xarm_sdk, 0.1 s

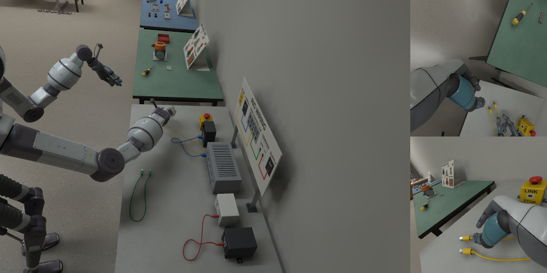R 863 190 856, -14 72 -68, 98 18 -1, 6, tips 22 39 153, 24 77 154, 8 54 93. L 669 432 966, 68 -64 -37, 0 -50 86, 10, tips 22 -36 153, 23 -80 155, 9 -54 93. Base. Camera 362 -1087 1885, 42 63 -65, 88 -45 14
right.set_servo_cartesian([863.2, 190.2, 856.0, -178.8, -47.3, 99.5])
right.set_gripper_position(43)
right.move_thumb(21.6, 38.8, 152.7)
right.move_index(23.8, 76.5, 154.1)
right.move_middle(8.3, 53.8, 92.7)
left.set_servo_cartesian([668.6, 432.4, 966.3, 113.4, -19.9, 38.3])
left.set_gripper_position(75)
left.move_thumb(21.7, -36.2, 153.5)
left.move_index(23.1, -79.7, 155.0)
left.move_middle(8.9, -54.4, 92.7)
base.move(0.0, 0.0, 0.0)

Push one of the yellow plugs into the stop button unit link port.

right.set_servo_cartesian([865.0, 194.0, 850.0, -180.5, -47.4, 101.7])
right.set_gripper_position(81)
right.move_thumb(21.2, 35.7, 153.8)
right.move_index(23.3, 80.7, 155.1)
right.move_middle(8.1, 53.9, 93.4)
left.set_servo_cartesian([668.4, 432.2, 966.6, 113.3, -19.9, 38.3])
left.move_thumb(21.4, -36.4, 153.3)
left.move_index(22.8, -79.8, 154.8)
left.move_middle(8.8, -54.4, 92.3)
base.move(0.0, -0.1, 0.0)
